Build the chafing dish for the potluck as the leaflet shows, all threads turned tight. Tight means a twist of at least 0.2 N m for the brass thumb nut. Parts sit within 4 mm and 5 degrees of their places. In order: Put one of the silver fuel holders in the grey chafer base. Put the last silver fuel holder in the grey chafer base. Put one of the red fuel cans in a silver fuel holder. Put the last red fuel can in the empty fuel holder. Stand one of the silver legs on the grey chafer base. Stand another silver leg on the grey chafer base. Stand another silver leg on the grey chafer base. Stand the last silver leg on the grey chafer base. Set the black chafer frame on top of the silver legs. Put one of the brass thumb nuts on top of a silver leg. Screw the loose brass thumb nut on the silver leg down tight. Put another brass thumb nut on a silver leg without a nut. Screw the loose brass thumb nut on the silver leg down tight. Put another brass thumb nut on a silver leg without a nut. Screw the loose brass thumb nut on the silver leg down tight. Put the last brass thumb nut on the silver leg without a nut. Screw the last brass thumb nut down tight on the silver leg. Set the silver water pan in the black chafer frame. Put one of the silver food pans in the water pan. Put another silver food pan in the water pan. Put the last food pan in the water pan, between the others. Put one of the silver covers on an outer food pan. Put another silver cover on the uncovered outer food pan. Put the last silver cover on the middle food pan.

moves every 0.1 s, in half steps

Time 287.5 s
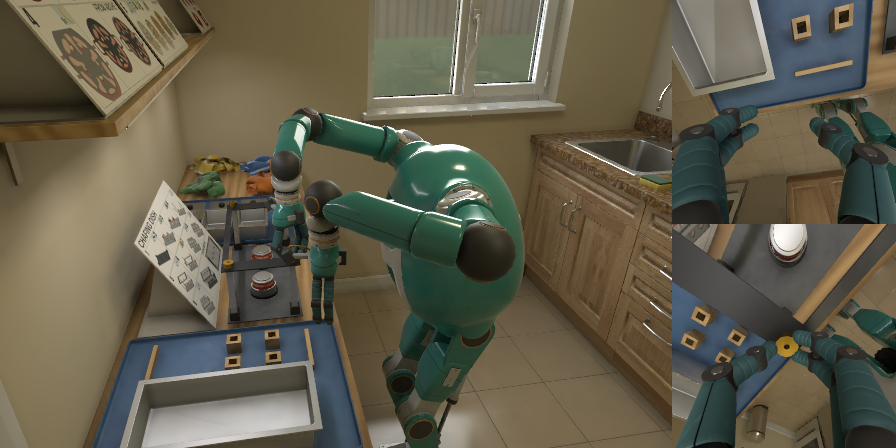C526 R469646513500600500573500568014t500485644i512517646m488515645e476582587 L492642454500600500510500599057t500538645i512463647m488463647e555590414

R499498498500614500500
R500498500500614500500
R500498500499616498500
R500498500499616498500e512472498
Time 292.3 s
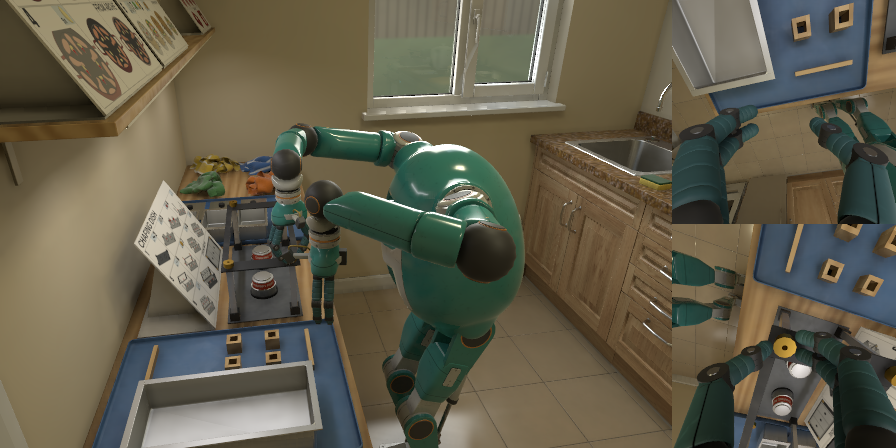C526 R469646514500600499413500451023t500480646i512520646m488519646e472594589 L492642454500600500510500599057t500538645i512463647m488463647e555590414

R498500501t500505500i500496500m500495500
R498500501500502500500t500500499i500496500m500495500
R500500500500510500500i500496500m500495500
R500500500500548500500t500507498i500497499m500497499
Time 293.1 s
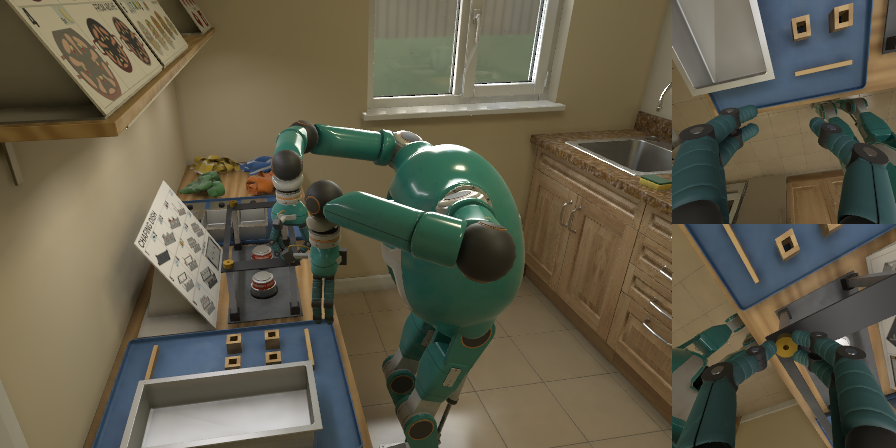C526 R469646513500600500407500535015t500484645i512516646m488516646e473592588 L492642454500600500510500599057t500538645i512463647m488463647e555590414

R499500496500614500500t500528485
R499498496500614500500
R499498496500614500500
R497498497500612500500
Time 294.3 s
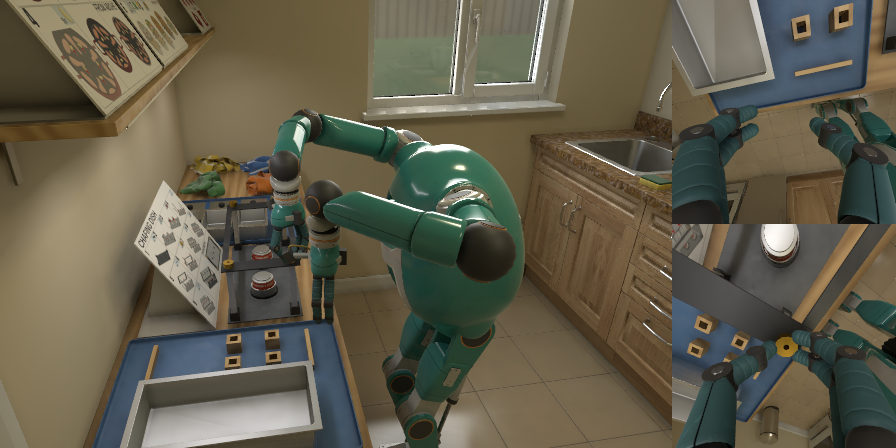C526 R468646513500600501576499565015t500484645i512517646m488516646e476583587 L492642454500600500510500599057t500538645i512463647m488463647e555590414

R499498498498548501500
R499498498498542501500
R497498497500538500500
R497498497499538498500
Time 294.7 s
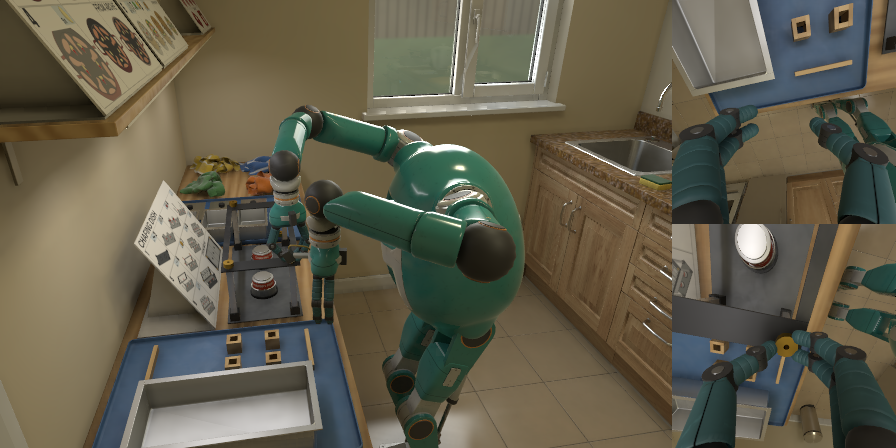C526 R468646513500600501593499538015t500484645i512517646m488516646e477580586 L492642454500600500510500599057t500538645i512463647m488463647e555590414

R499498498500538500500
R499498498500536500500
R497498497500534500500
R497498497498536501500
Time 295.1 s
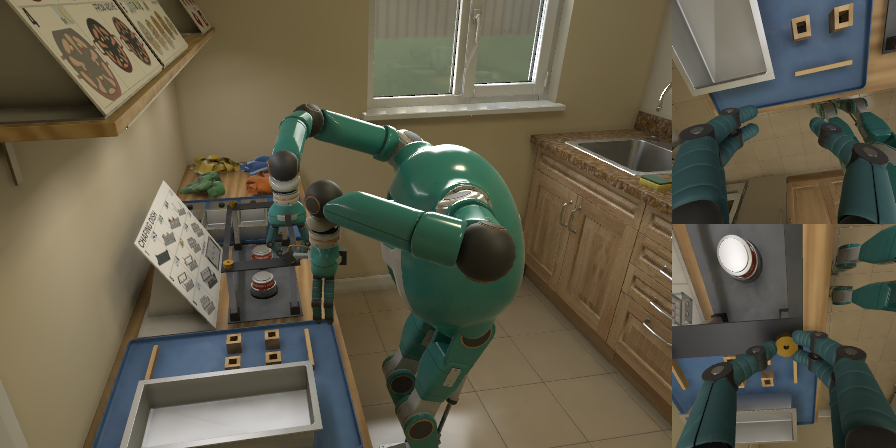C526 R468646513501600501599499512014t500485645i512517646m488516646e477579586 L492642454500600500510500599057t500538645i512463647m488463647e555590414

R499498498498536501500
R499498498500536500500
R497498497500534500500
R497498497500526500500
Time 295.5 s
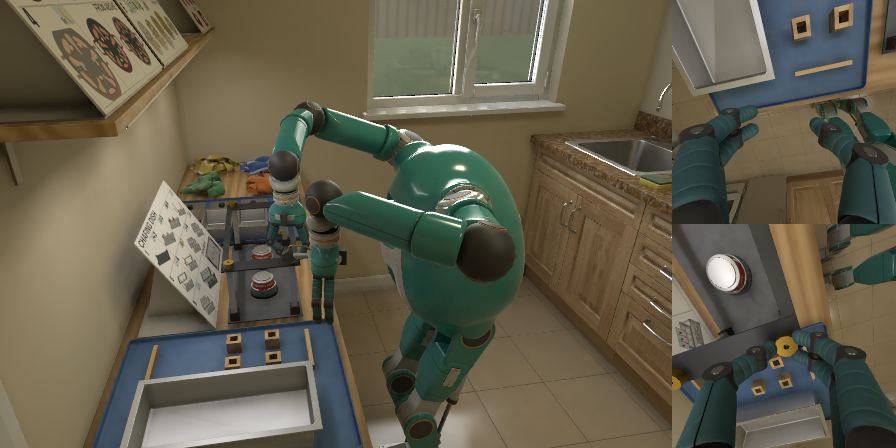C526 R468646513500600501599500486014t500485645i512517646m488515646e478578586 L492642454500600500510500599057t500538645i512463647m488463647e555590414

R499498498498518501500
R497498497498514501500t500527486i500477489m500477489
R497498497500512500500
R497498497500512500500
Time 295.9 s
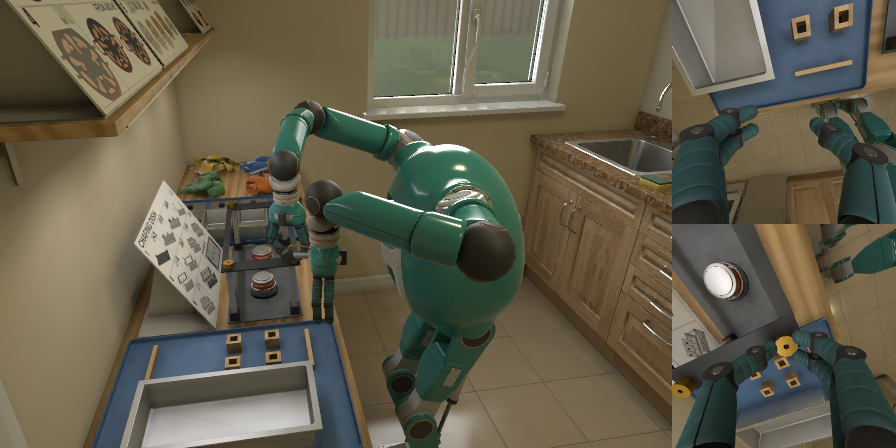C526 R468646513500600501597500476014t500485645i512517646m488515646e478577586 L492642454500600500510500599057t500538645i512463647m488463647e555590414

R499498498500514500500
R499498498500514500500
R499498498498512501500
R499498498498512501500
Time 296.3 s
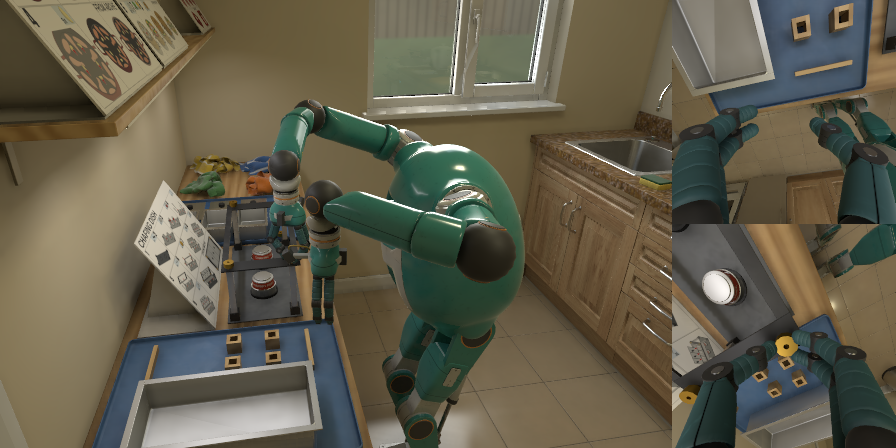C526 R468646514500600500595500468014t500485645i512517646m488515646e478577586 L492642454500600500510500599057t500538645i512463647m488463647e555590414

R497498497500512500500
R497498497500512500500
R499498498500514500500
R500500500500496500500
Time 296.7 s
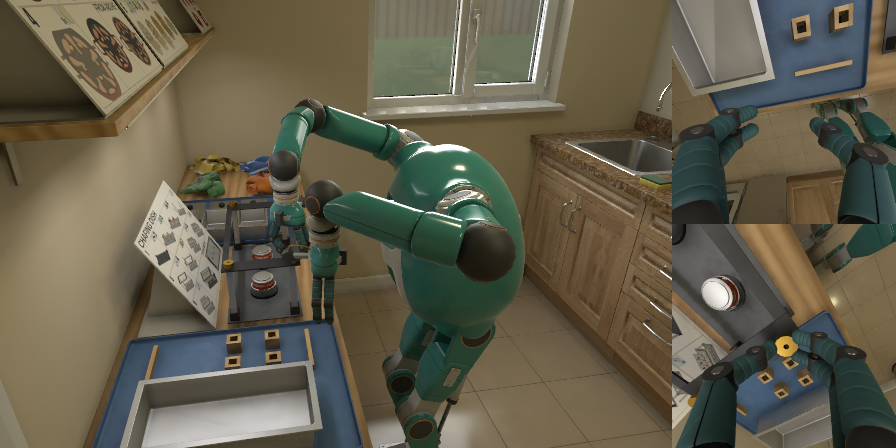C526 R468646514500600501592500460014t500484645i512517646m488515646e479576586 L492642454500600500510500599057t500538645i512463647m488463647e555590414

hold
R499500498
hold
hold
R499500498500512500500
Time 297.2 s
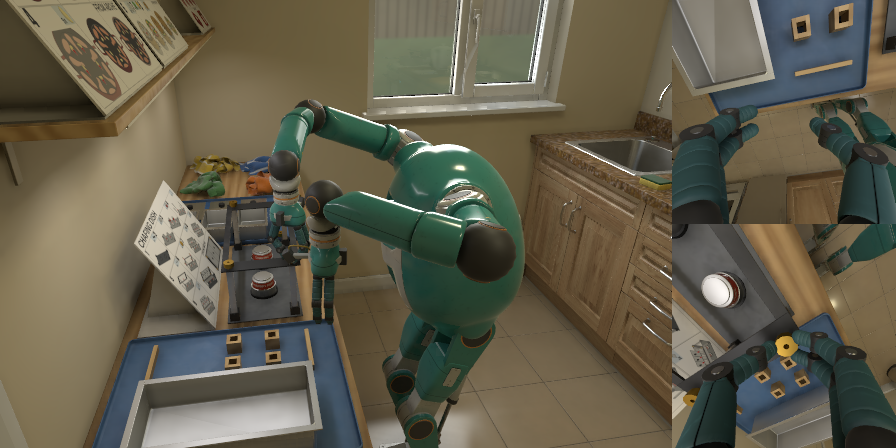C526 R468647514501600501593500463014t500485645i512517646m488515646e478576586 L492642454500600500510500599057t500538645i512463647m488463647e555590414

R497500497498522501500
R497498497498526501500
R497498497500526500500
R497500497500522500500
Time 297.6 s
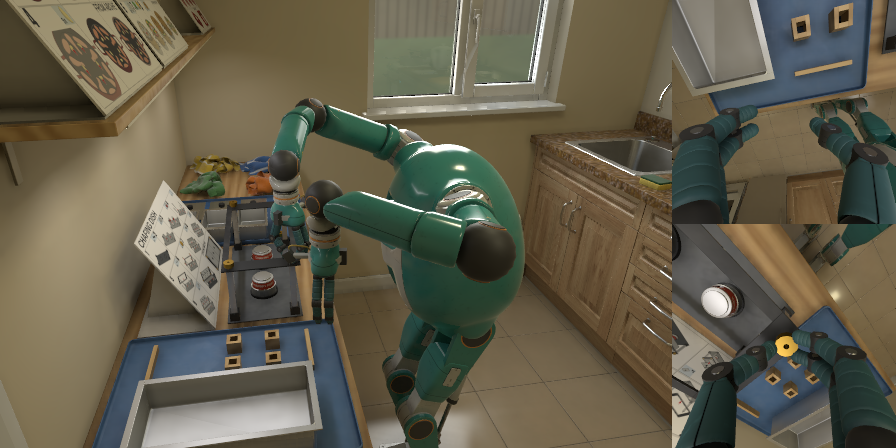C526 R468647514500600501585500448014t500484645i512517646m488514646e479576586 L492642454500600500510500599057t500538645i512463647m488463647e555590414

R497500497498516501500
R497498497498512501500
R497498497500510500500
R499500498500498500500
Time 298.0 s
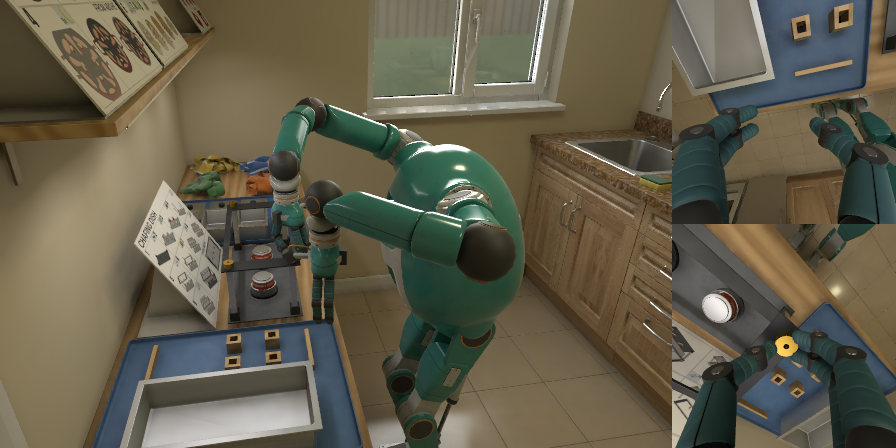C526 R468647514500600500582500443014t500484645i512517646m488514646e479575586 L492642454500600500510500599057t500538645i512463647m488463647e555590414

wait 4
Rt500519492i500482493m500485494
Rt500506498i500495498m500495498
Rt500499500i500501500m500501500
Rt500498500i500502500m500502500
Rt500497500i500503500m500503500
Rt500496500i500504500m500505500
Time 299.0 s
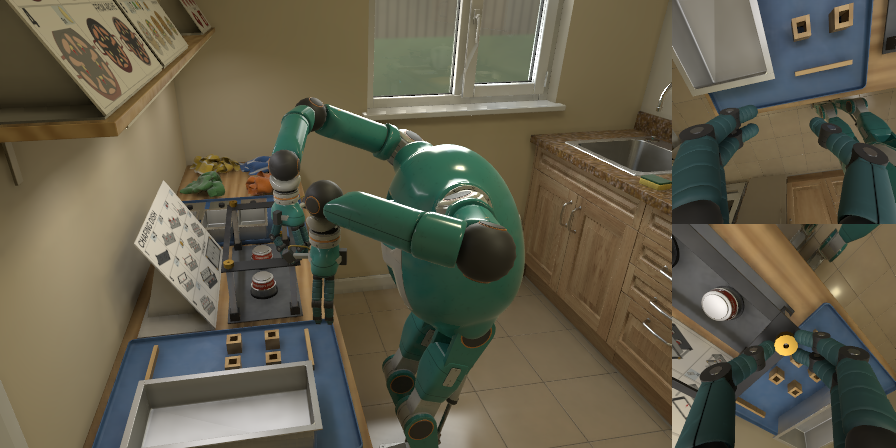C526 R468646513500600500583500445020t500481645i512520646m488517646e479575586 L492642454500600500510500599057t500538645i512463647m488463647e555590414

Rt500494500i500505500m500507500
Ri500505500m500505500
Ri500502500
Ri500499500
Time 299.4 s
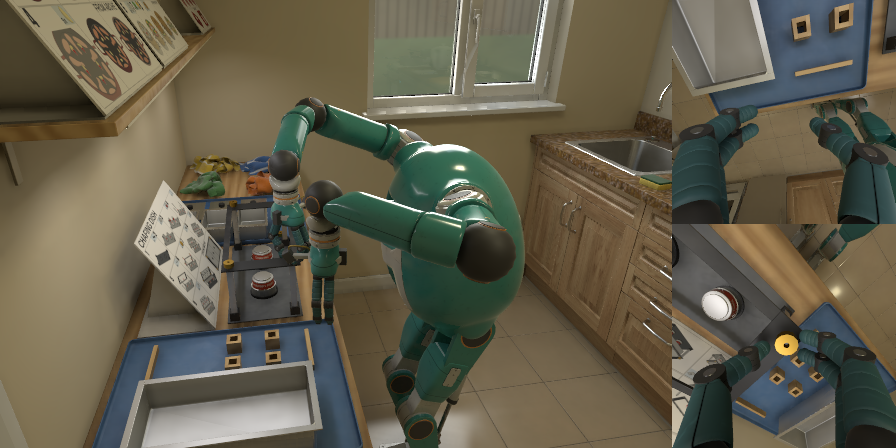C526 R468646513500600500583500444031t500476645i512524646m488523646e479575586 L492642454500600500510500599057t500538645i512463647m488463647e555590414

Ri500499500
Ri500499500
R500494500
R500480500
R500464503500498500500
R498450517500494500500
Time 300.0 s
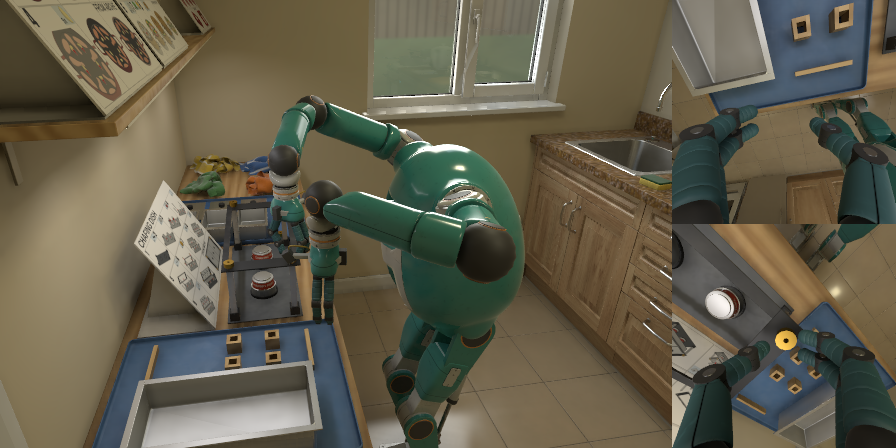C526 R468642514500600500583500445031t500476645i512524646m488523646e480573587 L492642454500600500510500599057t500538645i512463647m488463647e555590414

R494444536500486500500
R488460567500470500500
R482482595500460500500
R479496607500456500500
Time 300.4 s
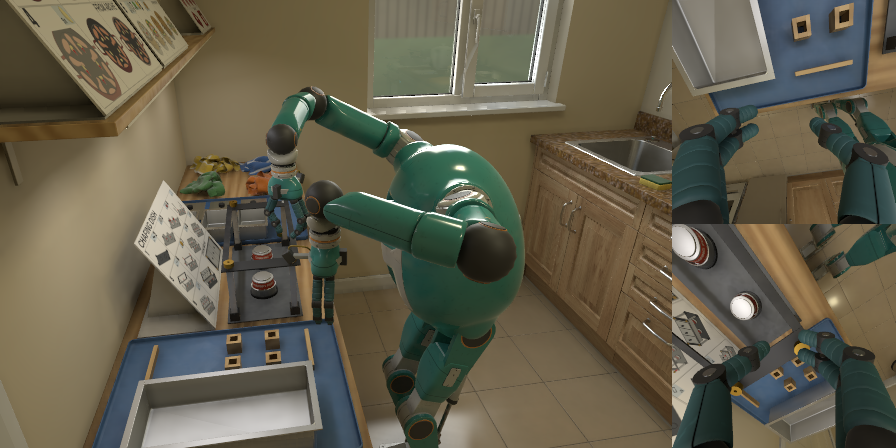C526 R465634527500600500593500462031t500476645i512524646m488523646e479570601 L492642454500600500510500599057t500538645i512463647m488463647e555590414

R479500607500454500500
R481502606502454499500
R481500606501454502500
R481500606501454502500
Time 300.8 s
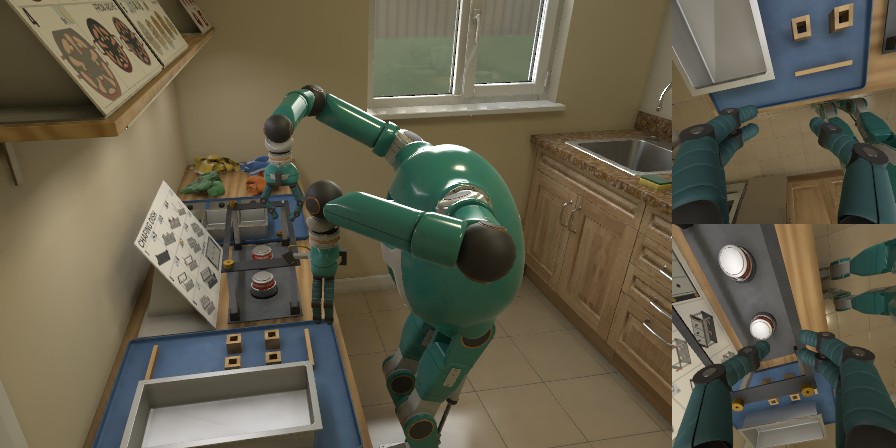C526 R461634551500600499600500496031t500476645i512524646m488523646e479572624 L492642454500600500510500599057t500538645i512463647m488463647e555590414

R481500606502454499500e522512590
R481500606502454499500e530510587
R481500606500454500500
R480500605500454500500
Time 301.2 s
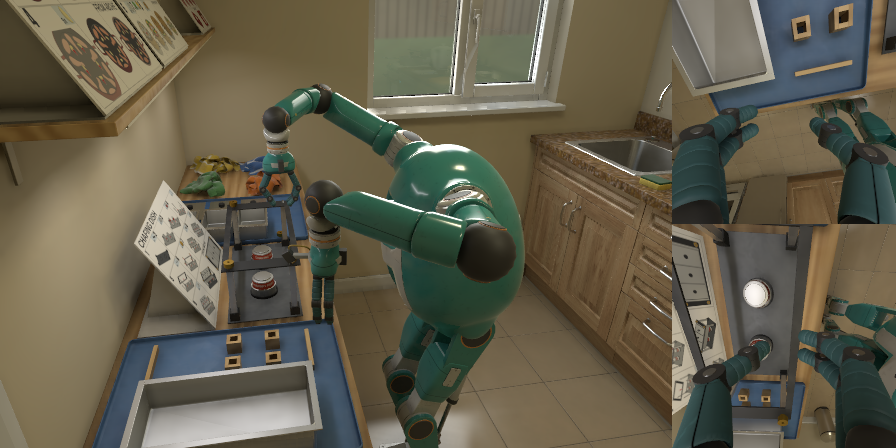C526 R457634574500600499595500530031t500476645i512524646m488523646e485576644 L492642454500600500510500599057t500538645i512463647m488463647e556590414

R481500606503454500500
R481500606501454502500
R481500606500454500500
R480500605500454500500
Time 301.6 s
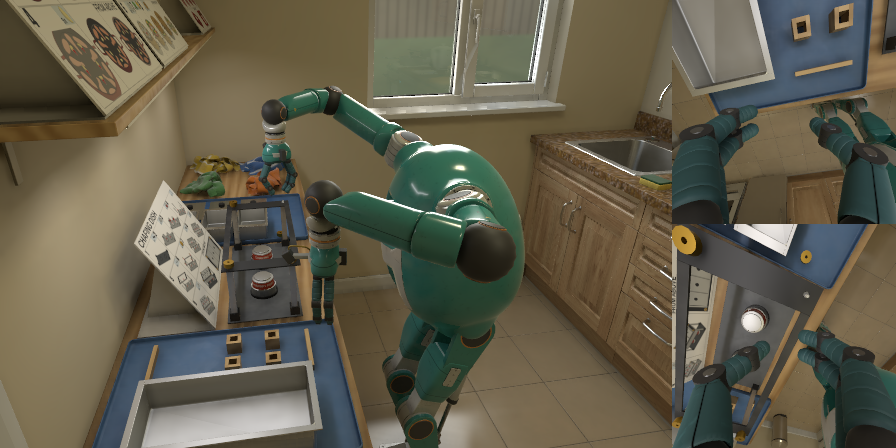C526 R452634597500600499579500561031t500476645i512524646m488523646e494580659 L492642454500600500510500599057t500538645i512463647m488463647e555590414

R480504605501454502500
R482516600501456502500e543512543
R484532591503458500500e538514536
R487548573501468502500e527516527
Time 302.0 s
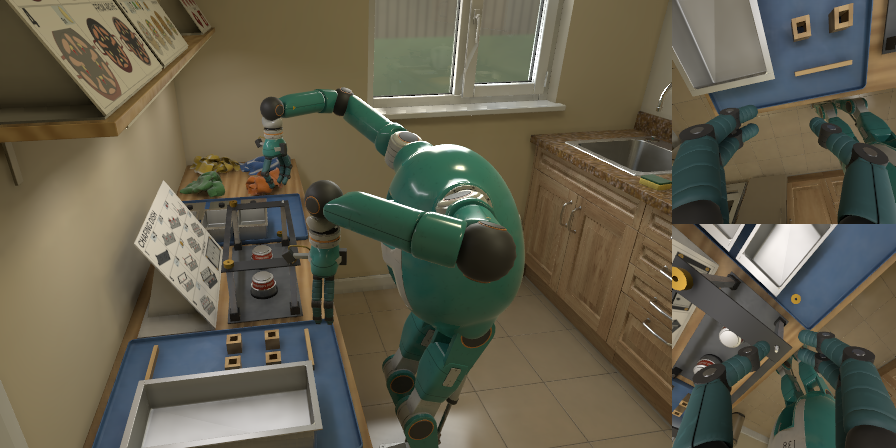C526 R448637619500600500555500583031t500476645i512524646m488523646e503584669 L492642454500600500510500599057t500538645i512463647m488463647e555590414

R491560552500478500500
R493558529500486500500
R497554515500492500500
R499542506
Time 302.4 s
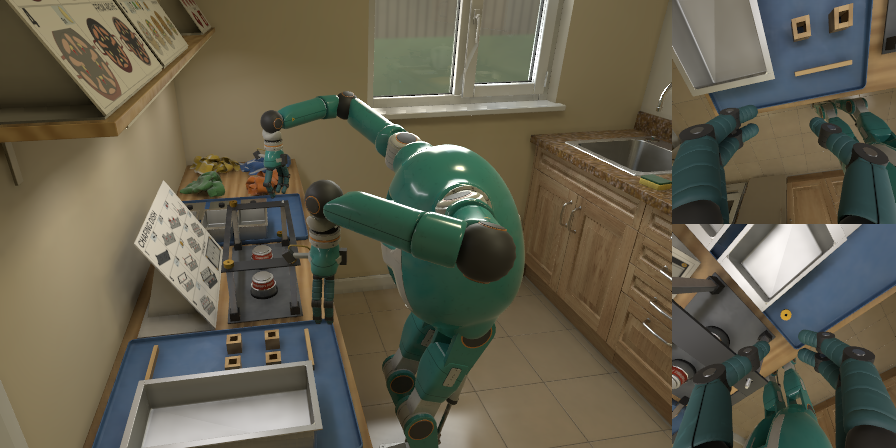C526 R447650627501600500545500590031t500476645i512524646m488523646e506587673 L492642454500600500510500599057t500538645i512463647m488463647e555590414

R498530501
R500516500
R500506500
hold
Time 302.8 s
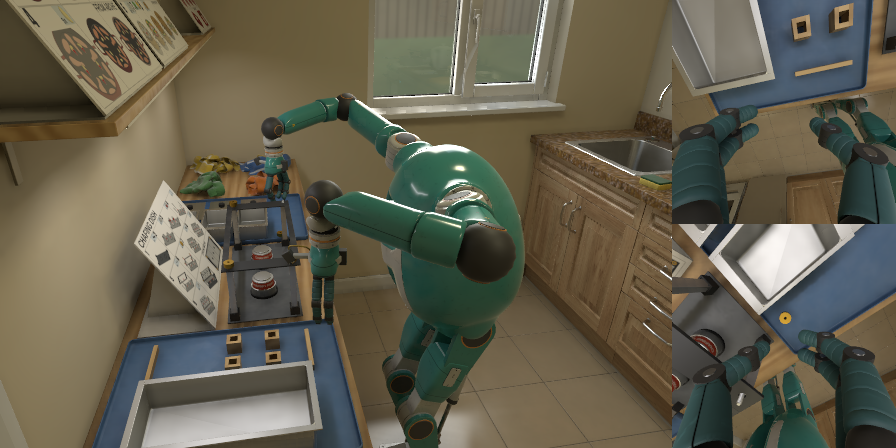C526 R447654627500600500544500590031t500476645i512524646m488523646e506589673 L492642454500600500510500599057t500538645i512463647m488463647e555590414

hold
R498512501
R497528503
R498546501
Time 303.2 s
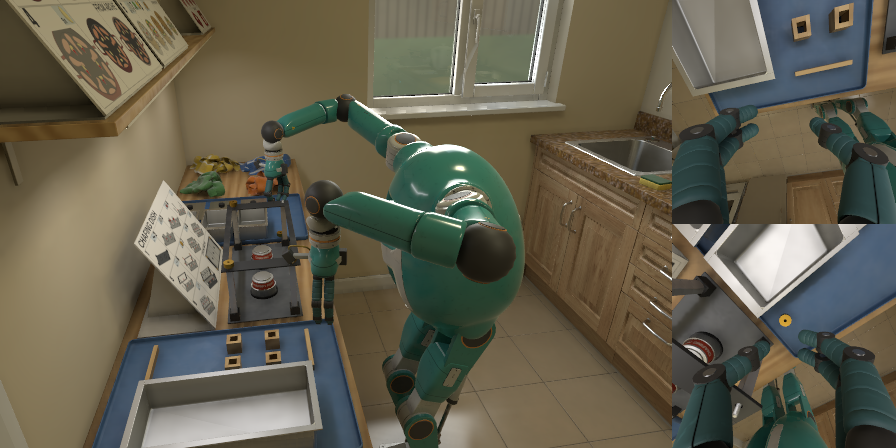C526 R446658627500600500544500590031t500476645i512524646m488523646e505589673 L492642454500600500510500599057t500538645i512463647m488463647e555590414

R500556500
R500560500
R500560500
R500554500
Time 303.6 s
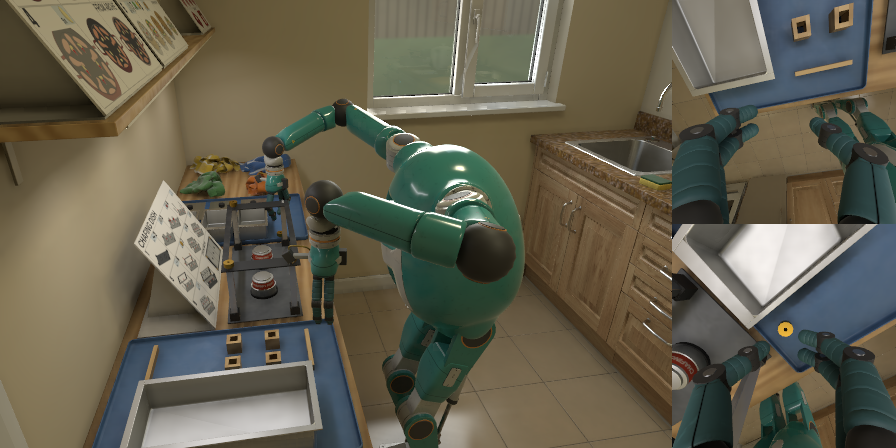C526 R447671627501600500544500590031t500476645i512524646m488523646e503593673 L492642454500600500510500599057t500538645i512463647m488463647e555590414

R500546500
R500534500501500502500e495504497
R500524500
R500512500
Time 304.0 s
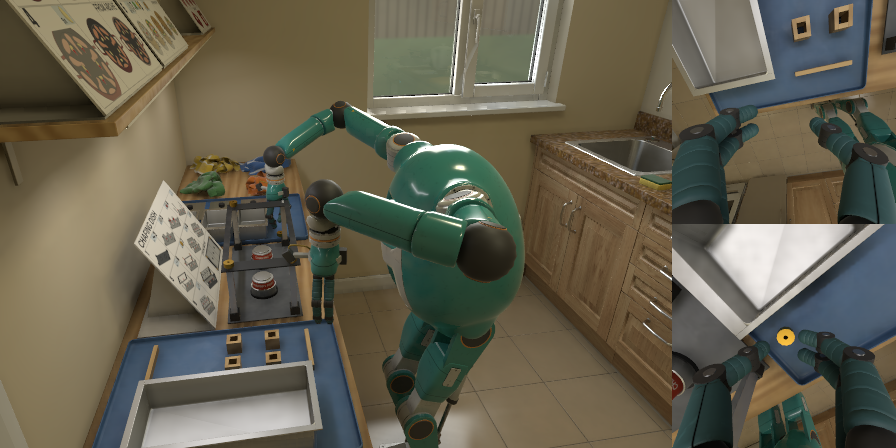C526 R447678627500600500544500590031t500476645i512524646m488523646e502595672 L492642454500600500510500599057t500538645i512463647m488463647e556590414

hold
hold
hold
R500512500
R500524500
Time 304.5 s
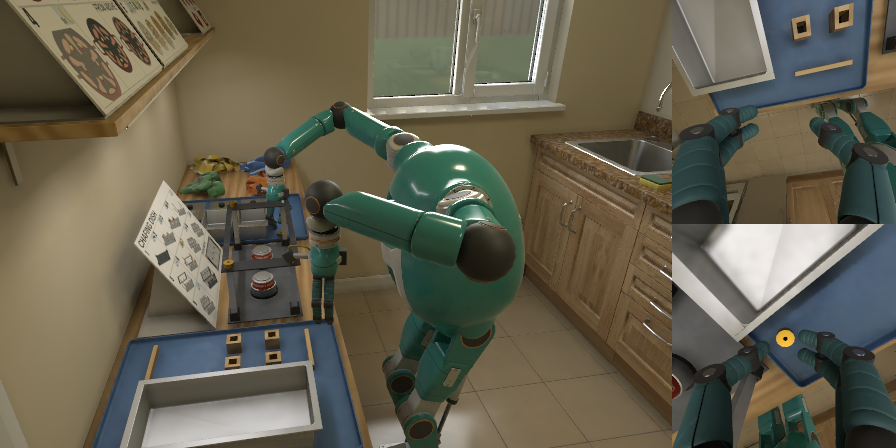C526 R447679627500600500544500590031t500476645i512524646m488523646e501596672 L492642454500600500510500599057t500538645i512463647m488463647e555590414

R502530499
R500528500
R500524500
R500518500
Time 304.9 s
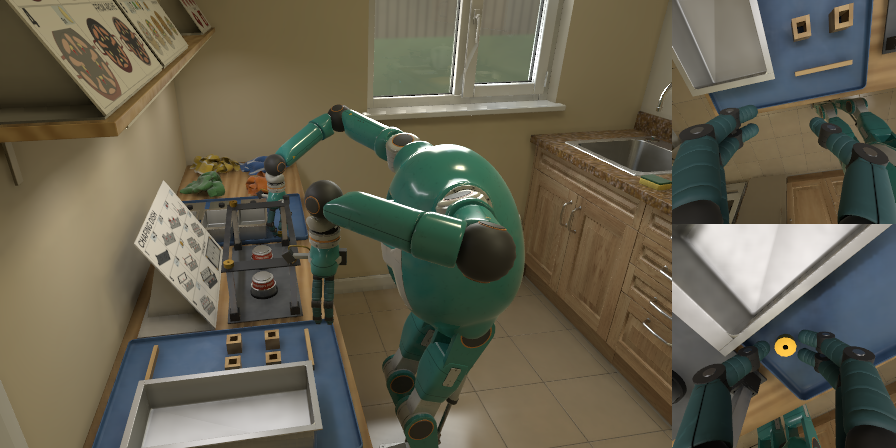C526 R447685627500600500544500590031t500476645i512524646m488523646e500598671 L492642454500600500510500599057t500538645i512463647m488463647e555590414

R500510500
hold
hold
hold
Rt500504500i500492500m500493500
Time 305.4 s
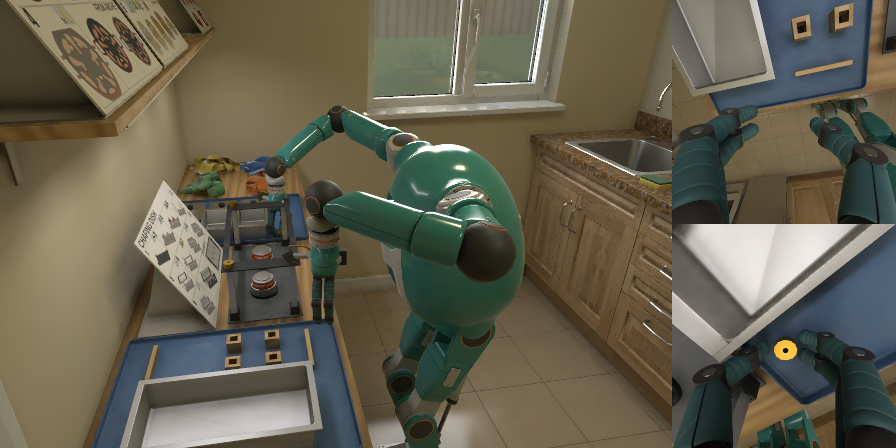C526 R447686627500600500544500590031t500476645i512524646m488523646e500599671 L492642454500600500510500599057t500538645i512463647m488463647e555590414

Ri500490500m500491500
Rt500504500i500495500m500496500
Rt500504500i500495500m500496500
Rt500502500i500499500m500499500
Rt500505498i500496499m500496499
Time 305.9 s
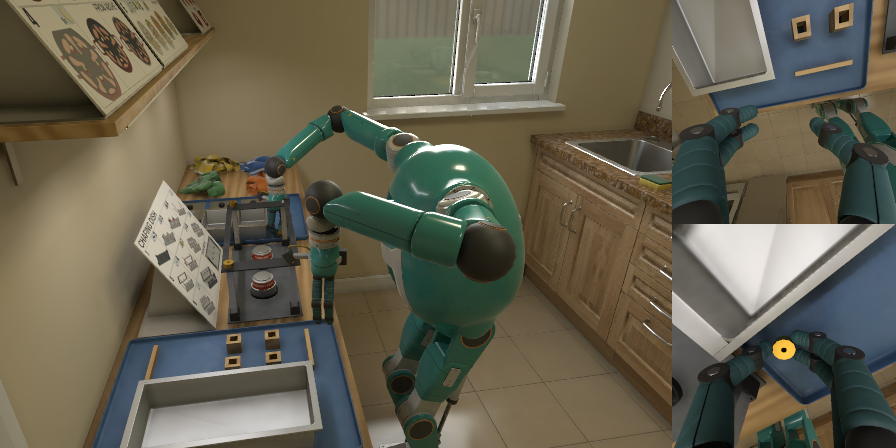C526 R447686627500600500544500590020t500480646i512515647m488518647e500599671 L492642454500600500510500599057t500538645i512463647m488463647e555590414

Rt500509496i500494497m500492497
Rt500509496
R500490500t500509497i500494498m500490497
R500476500
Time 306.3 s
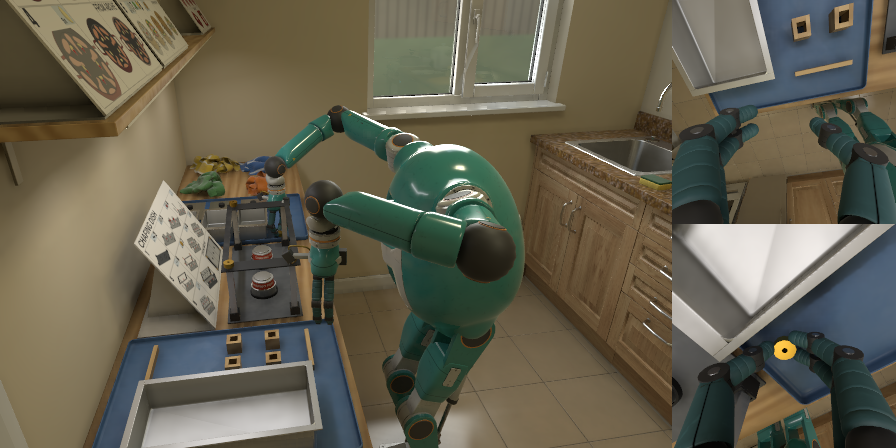C526 R447686627500600500544500590017t500482644i512513645m488517646e500598671 L492642454500600500510500599057t500538645i512463647m488463647e555590414

R499456498
R502436499
R500420500
R500406500
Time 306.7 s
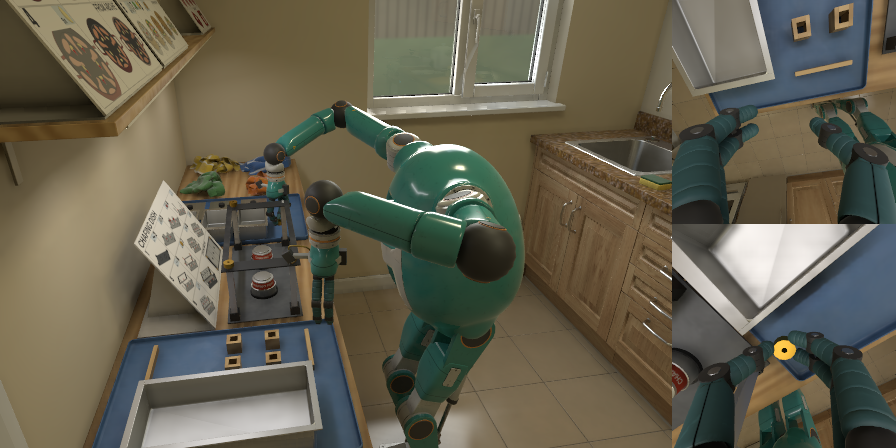C526 R447673627500600500544500590016t500481645i512513645m488517646e503594673 L492642454500600500510500599057t500538645i512463647m488463647e555590414

R502398499
R502398499e512468498
R504400492499486498500e505470493
R506404479500464500500e500472490
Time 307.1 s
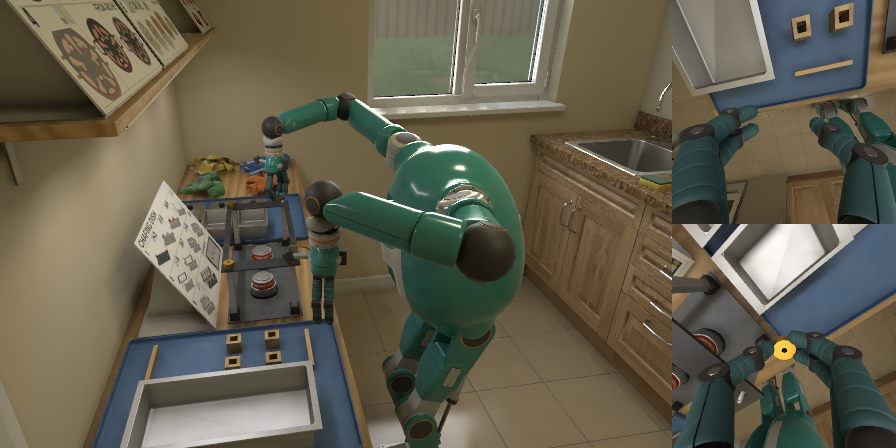C526 R447651626500600500541500591016t500481645i512513645m488517646e506588673 L492642454500600500510500599057t500538645i512463647m488463647e555590414

R512418470500446500500
R515440462502438499500
R517456460502434499500
R517470460500434500500
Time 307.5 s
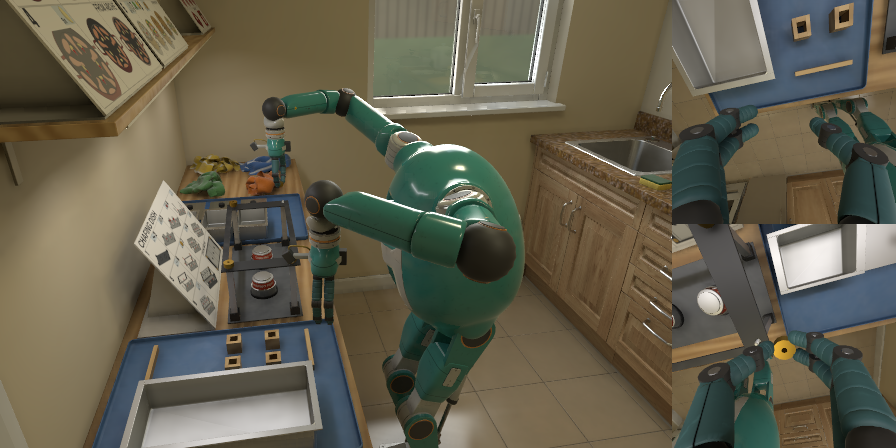C526 R450636619500600500497500600016t500481645i512513645m488517646e504584670 L492642454500600500510500599057t500538645i512463647m488463647e555590414

R515484462500438500500
R513496466500444500500
R511510473500452500500
R508522478500462500500
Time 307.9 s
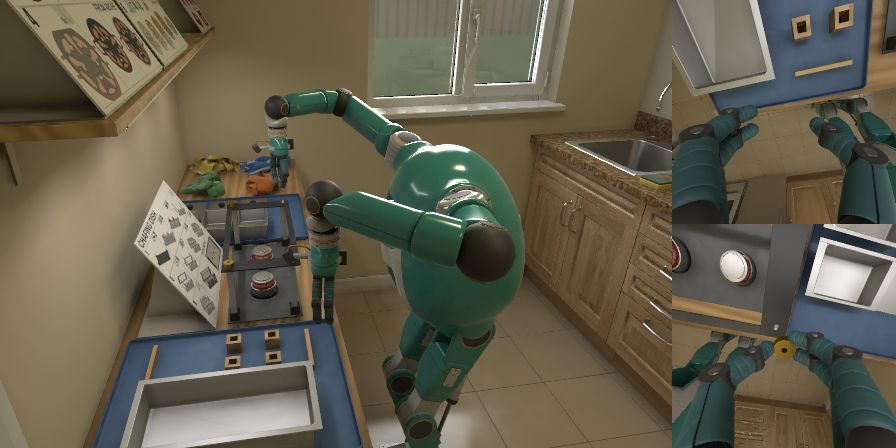C526 R453635611500600500456500590016t500481645i512513645m488517646e502584668 L492642454500600500510500599057t500538645i512463647m488463647e555590414

R506528485499474498500i500496499m500490496e495502497
R504528492499486498500
R502520496
R500512500
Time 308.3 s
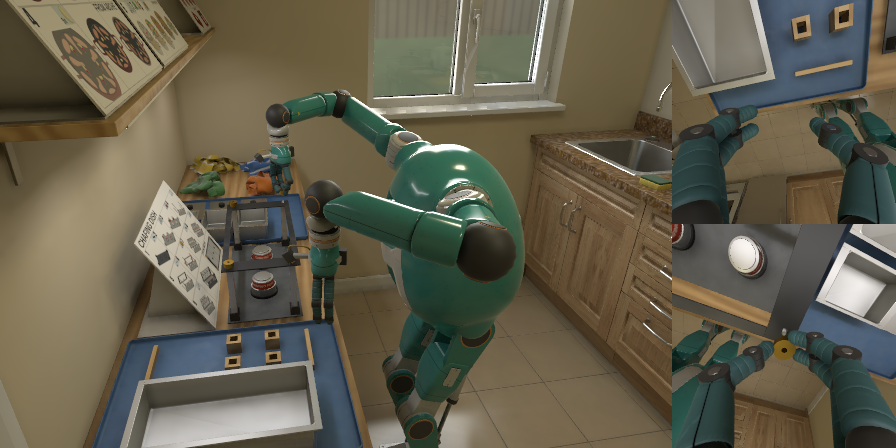C526 R454640609501600500445500583016t500481645i512513646m488517646e501585668 L492642454500600500510500599057t500538645i512463647m488463647e555590414

hold
R500500500
hold
R500502500501498502500
R497504500
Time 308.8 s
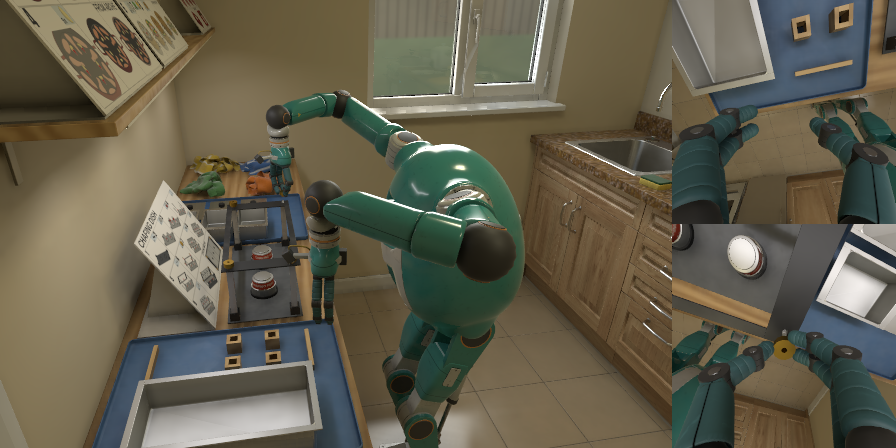C526 R454641609500600500444500583016t500481645i512513646m488517646e501585668 L492642454500600500510500599057t500538645i512463647m488463647e555590414

R496506498
R497508497
R497508497
R497506497503502500500
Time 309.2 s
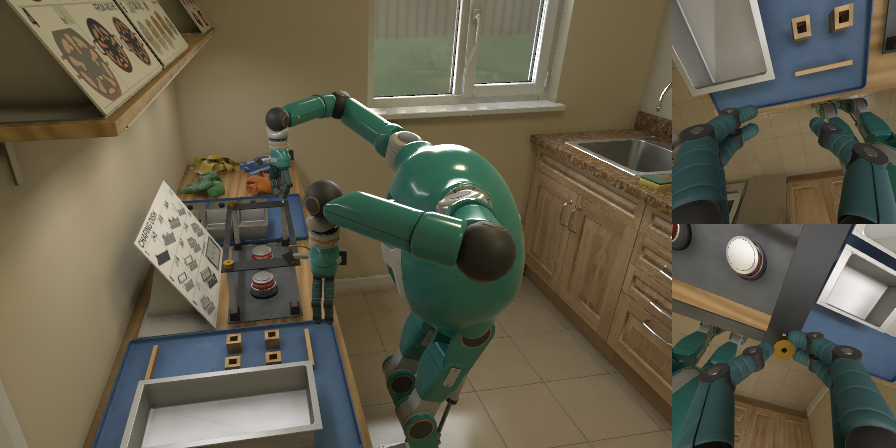C526 R453643609500600500444500583016t500481645i512513646m488517646e500586667 L492642454500600500510500599057t500538645i512463647m488463647e555590414

R499506498
R499508498
R498508501
R500508500
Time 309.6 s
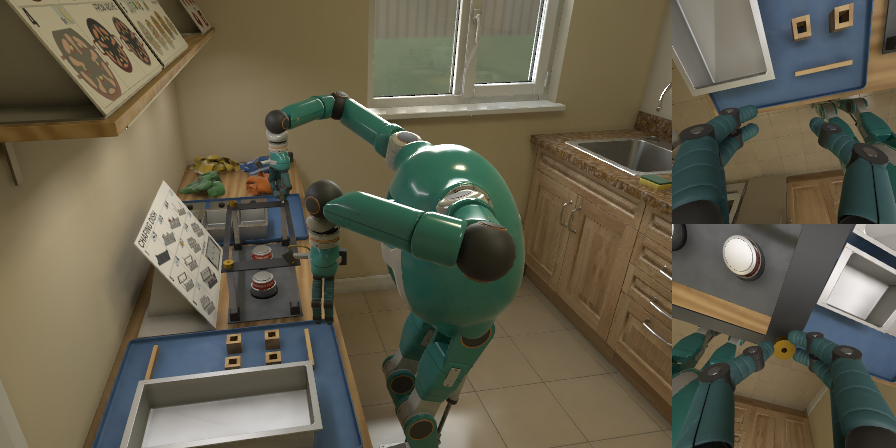C526 R453644609500600502445498583016t500481645i512513646m488517646e499586667 L492642454500600500510500599057t500538645i512463647m488463647e555590414

R500506500
R500506500
R500506500
hold
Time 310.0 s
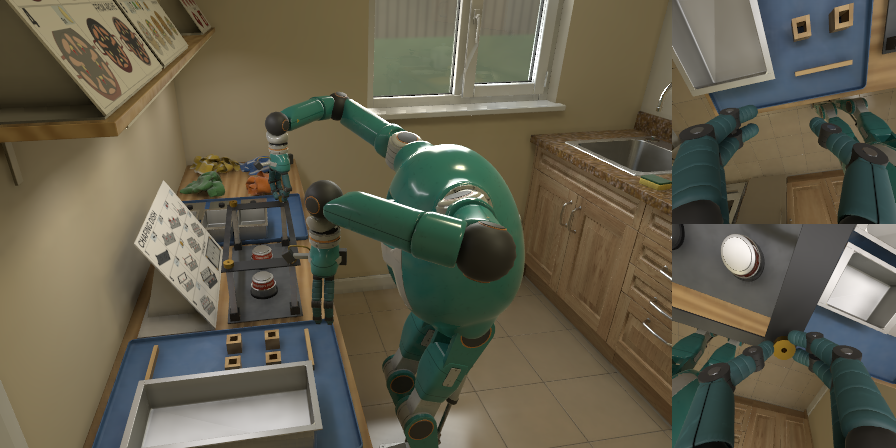C526 R453646609500600502445498583016t500481645i512512646m488516646e499586667 L492642454500600500510500599057t500538645i512463647m488463647e555590414

R500504500
hold
R500500500
hold
R500500500
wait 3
R500500500497544500500
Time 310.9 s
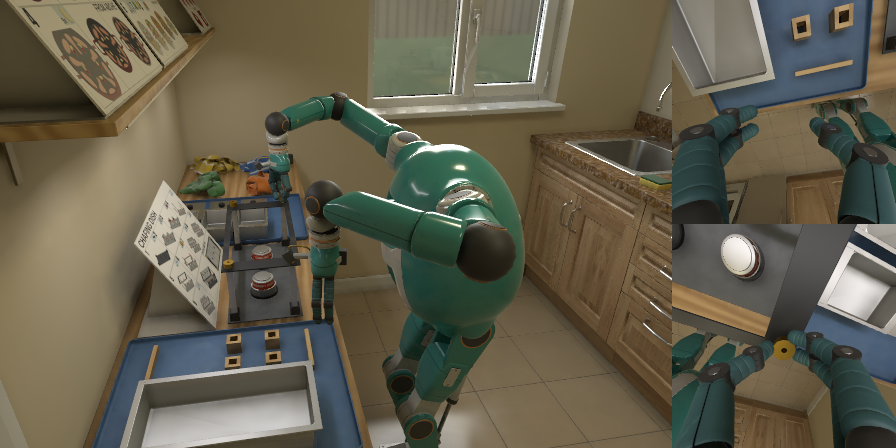C526 R453646609500600502448499585016t500481645i512512646m488517646e499586667 L492642454500600500510500599057t500538645i512463647m488463647e555590414

R498500501496590501500
R498500501497608500500
R498500501499608498500
R497500500500610500500e502492499
